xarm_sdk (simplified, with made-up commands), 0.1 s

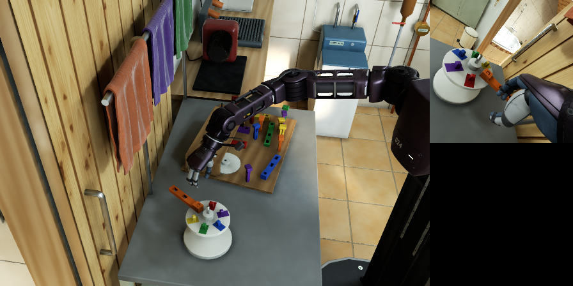R 664 -176 147, 3 -3 -100, 86 52 1, 33, tips 12 17 104, 20 62 105, 5 62 105, -9 34 55, -18 32 50. Base. Camera 858 743 1093, -19 -74 -65, -97 23 2
arm.set_servo_cartesian([663.9, -176.3, 147.1, 179.5, 2.3, 121.1])
arm.set_gripper_position(347)
arm.move_thumb(12.5, 16.7, 104.1)
arm.move_index(19.8, 62.5, 105.5)
arm.move_middle(5.5, 61.9, 105.1)
arm.move_ring(-8.6, 33.9, 55.3)
arm.move_little(-18.1, 32.5, 49.8)
base.move(0.0, 0.0, 0.0)

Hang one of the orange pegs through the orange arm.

arm.set_servo_cartesian([655.1, -185.7, 146.2, 179.4, 2.7, 119.6])
arm.set_gripper_position(348)
arm.move_thumb(12.6, 16.1, 104.1)
arm.move_index(20.1, 63.1, 105.7)
arm.move_middle(4.6, 61.8, 105.1)
arm.move_ring(-8.8, 34.0, 54.4)
arm.move_little(-17.9, 32.4, 49.7)
base.move(0.1, 0.1, 0.0)
